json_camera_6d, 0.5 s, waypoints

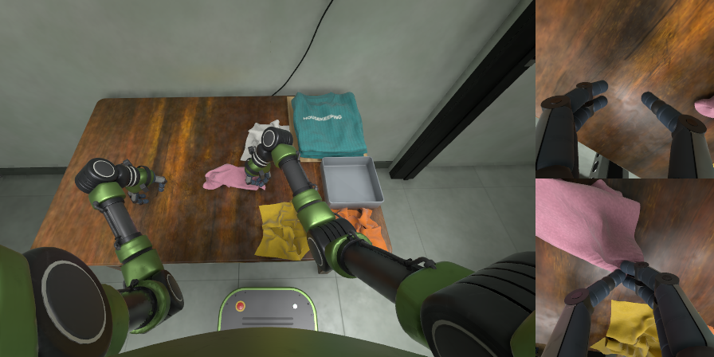R -34 14 931, 1 47 88, 91 -36 18, 0, tips 0 -8 145, 12 3 147, -12 3 147. L -403 52 853, -9 42 90, 80 -51 32, 44, tips 0 31 146, 12 -30 147, -12 -30 147. Base. Head 0 60. Camera 859, 0 -50 -87
{"right": {"position": [-0.034, 0.014, 0.931], "rotation": [-0.405, -0.805, 0.434, 0.914, -0.362, 0.183], "gripper": 0.000, "thumb": [0.000, -0.008, 0.145], "index": [0.012, 0.003, 0.147], "middle": [-0.012, 0.003, 0.147]}, "left": {"position": [-0.403, 0.052, 0.853], "rotation": [-0.594, -0.750, 0.290, 0.800, -0.511, 0.315], "gripper": 0.044, "thumb": [0.000, 0.031, 0.146], "index": [0.012, -0.030, 0.147], "middle": [-0.012, -0.030, 0.147]}, "base": [0.000, 0.000, 0.000], "head": [-0.001, 1.049]}

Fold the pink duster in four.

{"right": {"position": [0.007, -0.014, 0.880], "rotation": [-0.306, -0.870, 0.387, 0.952, -0.271, 0.144], "gripper": 0.000, "thumb": [0.000, 0.004, 0.140], "index": [0.012, -0.006, 0.142], "middle": [-0.012, -0.007, 0.142]}, "left": {"position": [-0.403, 0.052, 0.854], "rotation": [-0.594, -0.750, 0.290, 0.800, -0.511, 0.315], "gripper": 0.044, "thumb": [0.000, 0.030, 0.146], "index": [0.012, -0.030, 0.146], "middle": [-0.012, -0.030, 0.147]}, "base": [0.000, 0.000, -0.001], "head": [0.002, 1.049]}
